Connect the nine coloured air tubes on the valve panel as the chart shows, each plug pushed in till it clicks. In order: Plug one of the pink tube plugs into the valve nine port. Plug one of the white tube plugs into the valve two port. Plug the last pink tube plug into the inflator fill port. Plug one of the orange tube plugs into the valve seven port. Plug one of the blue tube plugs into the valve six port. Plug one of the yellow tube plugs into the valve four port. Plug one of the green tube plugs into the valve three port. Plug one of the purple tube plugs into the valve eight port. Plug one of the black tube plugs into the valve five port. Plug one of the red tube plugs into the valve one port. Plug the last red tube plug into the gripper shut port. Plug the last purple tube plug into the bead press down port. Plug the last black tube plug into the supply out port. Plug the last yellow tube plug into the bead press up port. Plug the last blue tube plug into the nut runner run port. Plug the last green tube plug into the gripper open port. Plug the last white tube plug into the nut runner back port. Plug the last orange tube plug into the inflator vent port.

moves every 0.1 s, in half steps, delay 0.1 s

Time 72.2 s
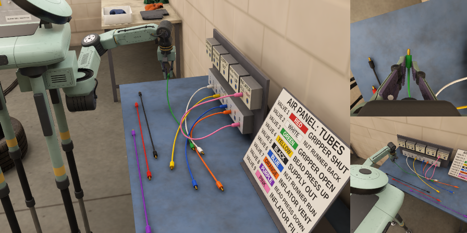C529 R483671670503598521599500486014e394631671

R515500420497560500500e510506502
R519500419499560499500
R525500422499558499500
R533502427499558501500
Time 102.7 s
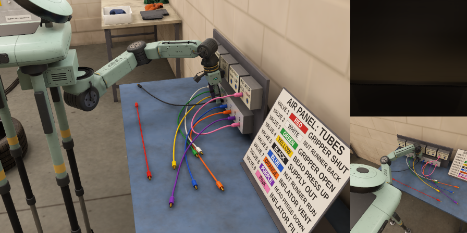C529 R538680615519598504519500402021e449637657

hold
hold
R496492498
R490474498e494482500
R480454497e487470501
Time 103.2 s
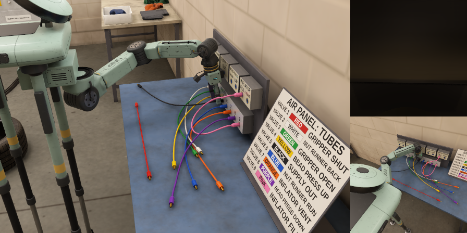C529 R538680615519598504519500402028e449637657

R470440495e483468502
R458442493e474470508
R442456491e466476516
R441476490e465486519
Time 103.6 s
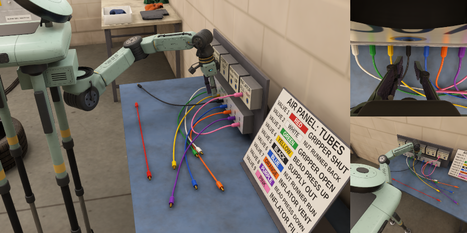C529 R531668614519598504519500402028e445631658

R452490490e471492516
R469498493
R487500498
R497502500
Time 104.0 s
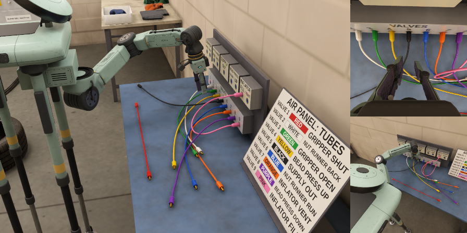C529 R521665612519598504519500402028e439628661

R500502500
hold
B496500500
B485500500
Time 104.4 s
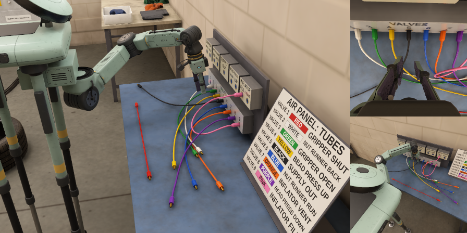C529 R521665612519598504519500402028e439629662

B475500500
B475500500
B486500500
hold
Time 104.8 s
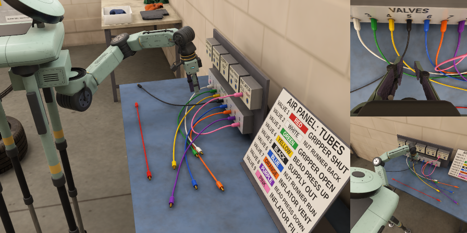C529 R512664611519598504519500402028e430629660

hold
hold
hold
hold
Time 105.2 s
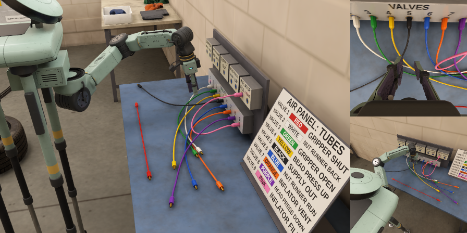C529 R512665611519598504519500402028e430629660

hold
R479500506500498500500
R456500517500492500500
R438500525500480500500
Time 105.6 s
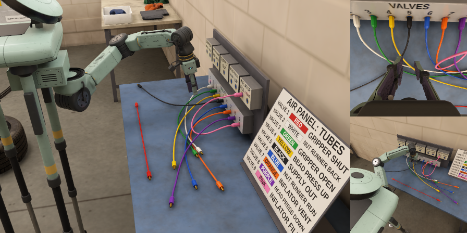C529 R510665611519598504520500402028e429629661

R431500526500468500500e440490527
R428502526500456500500e437480521
R428502526500446500500e440478515
R431502526500442500500e442476511
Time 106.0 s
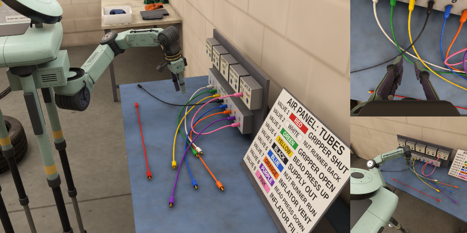C529 R496665617518598508541500409028e416627666

R433500525499442501500e445476505
R434500524500442503500e446476504
R434500524501444501500e446476501
R434502526500444500500e442476500
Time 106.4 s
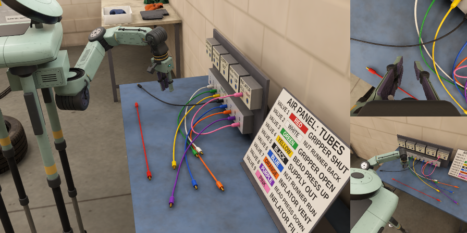C529 R481666622513598515576500435028e403622668

R431502526500442500500e442482500
R433500525500442503500e457508510
R434502524500442503500e459512509
R430506525501446501500e449510507
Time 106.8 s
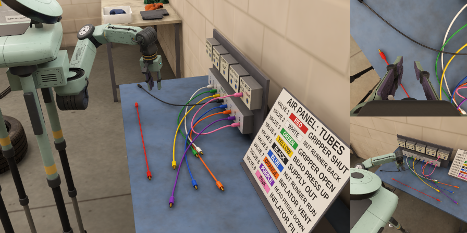C529 R466666628506598520596499473028e391620669

R424508527501450501500e436510505
R424516527499462501500e428516505
R430528528499474501500
R451534518
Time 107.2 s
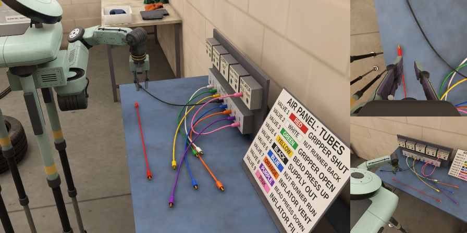C529 R450668633499598521600500509028e377623671

R474536508
R491524503501500501500
hold
hold
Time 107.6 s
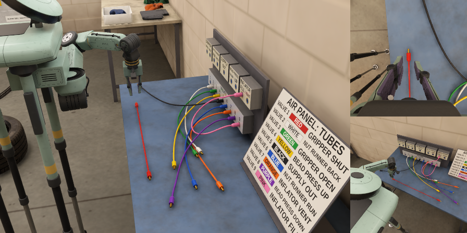C529 R443675636497598520599500514028e369627672

hold
hold
hold
R500530500500498500500
R501558499500496500500
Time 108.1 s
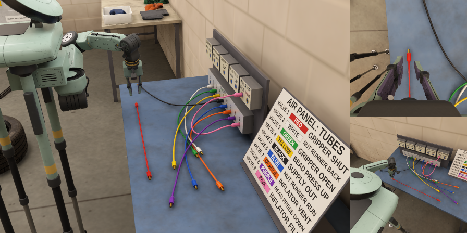C529 R443675636497598521599500514028e369627672

R503572497
R501566499500498500500
R500548500
R500532500
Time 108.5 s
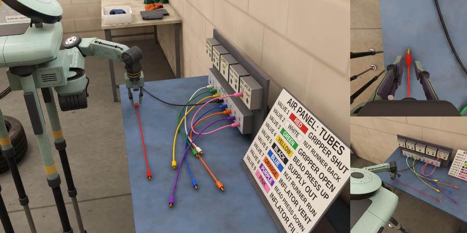C529 R443690636496598521599500517028e371633674

R501516499
R500508500
R500504500
hold
R500502500500500500472
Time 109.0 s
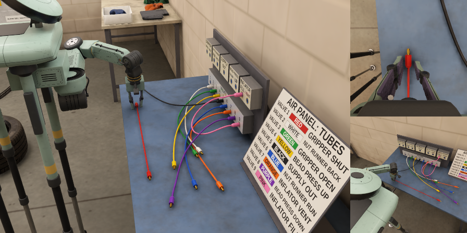C529 R444693636497598521599500517028e371635674

hold
hold
R500502500
hold
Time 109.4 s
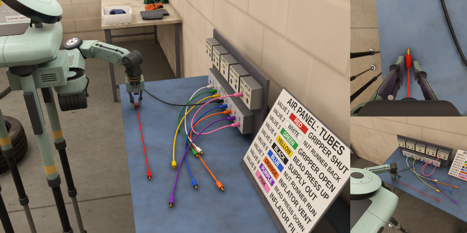C529 R443693636496598520599500516015e371635674

hold
hold
hold
hold
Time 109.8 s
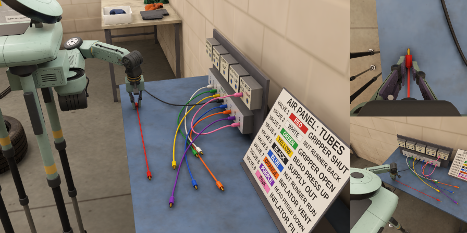C529 R443693636496598520599500516014e371635674

hold
R501476501
R506448503e497472491
R517420509500506500500e506464489
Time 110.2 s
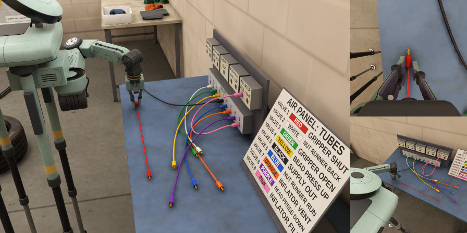C529 R444690636497598521599500516014e371634674

R534412515500514500500e520468492
R554424526499530501500e534484498
R570446533500544500500e545500504
R575472536500552500500e535496502
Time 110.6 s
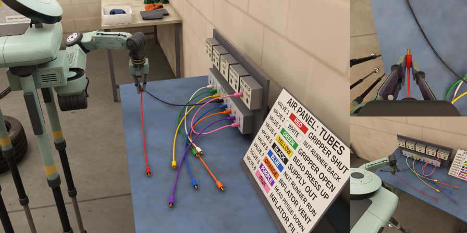C529 R452673640499598520600500501014e375628673

R577486538501558499500e531490498
R574494535501560499500e531506504
R577498535500560497500e538524508
R575502536500560497500e541530508
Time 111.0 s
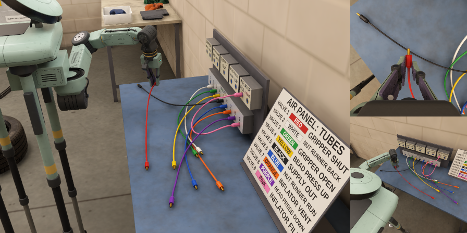C529 R469670648508598518591500459014e383628673

R575502536501560499500e542530507
R575502536501560499500e547530506
R574504535500558500500e547526503
R577504535500560500500e550524500
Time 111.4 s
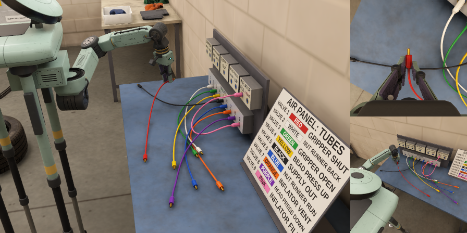C529 R485670655515598513565500424014e392634675

R580506535501558499500e552522497
R585512535500554497500e560522493
R592520537501546499500e570520486
R592530534501530499500e576516481
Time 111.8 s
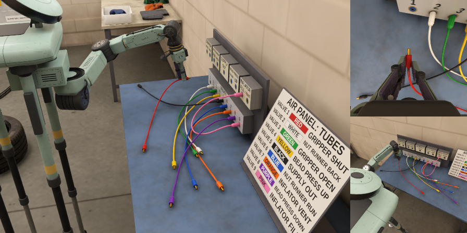C529 R502671663518598505528499404014e405639674

R591538530501516499500e570516478
R574538521
R552532511
R525518506
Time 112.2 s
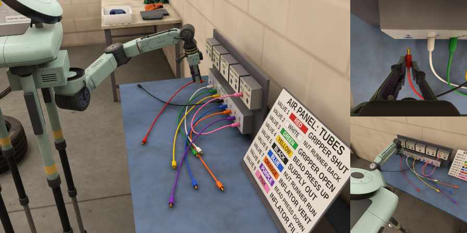C529 R520679668518598503518499402014e420642669

hold
hold
R500500500
R503500500
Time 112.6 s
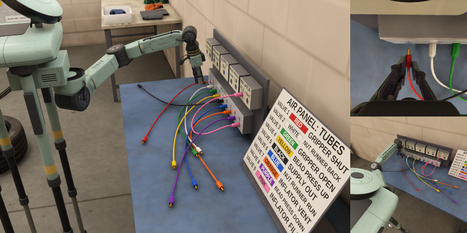C529 R522680669519598503518500402014e423644668

R511500500
R518500502
R520500503501500499500
R517500503
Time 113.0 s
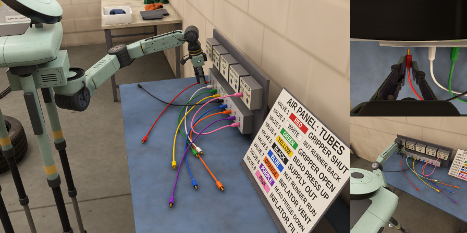C529 R524680669519598503518500402014e425644667

R517500503
R521500502
R525500504
R525502504
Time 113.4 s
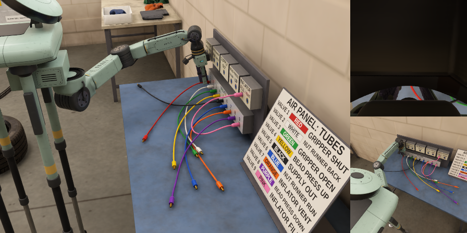C529 R527680670518598504518500402014e428643665

hold
hold
R506500500
R499500499
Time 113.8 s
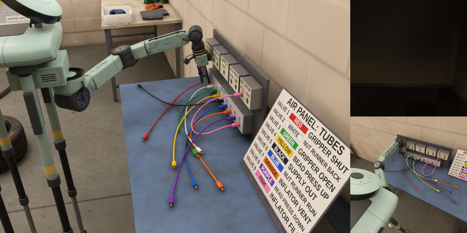C529 R529680670519598504518500402014e430644665

R499500499
hold
hold
hold
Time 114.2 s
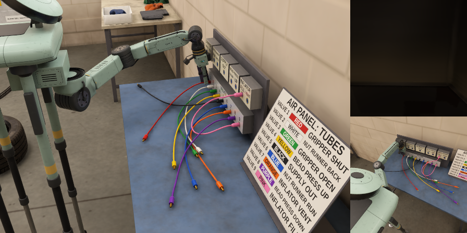C529 R529680670520598504518500402014e429644665

hold
hold
R499500499500500500514
hold
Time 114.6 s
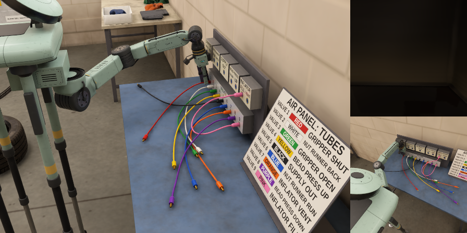C529 R529680670520598504518500402014e429644665

hold
hold
hold
R492486497
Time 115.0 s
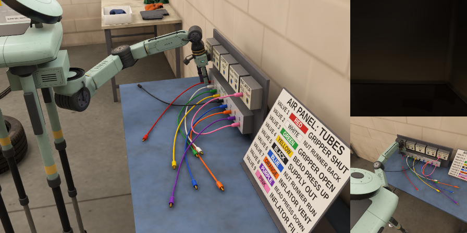C529 R528680670520598504518500402028e429644665

R480464491e484476504
R463450472500502500500e469470510
R446448446499504501500e461474514
R437458425499512501500e456482517
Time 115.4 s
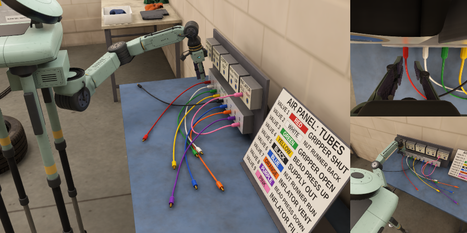C529 R523672665520598504517501402028e425640666

R437476413499524501500e458492517
R442490412498536504500
R446496416498546504500
R450498421498552504500
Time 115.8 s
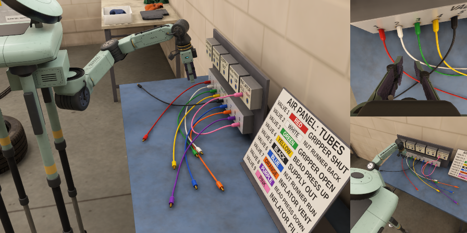C529 R509667647519598500497501400028e416638670

R455500427498554504500e491510505
R457500428498556504500e489492502
R454500428500556506500e489482500
R454500428501556504500e496490498
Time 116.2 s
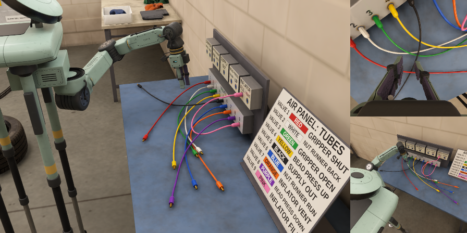C529 R499667631516598494458501409028e413639671

R455500427500558503500e504504499
R455498427500558503500e511506498
R455498429500556503500e506486495
R455500429501556504500e506476492
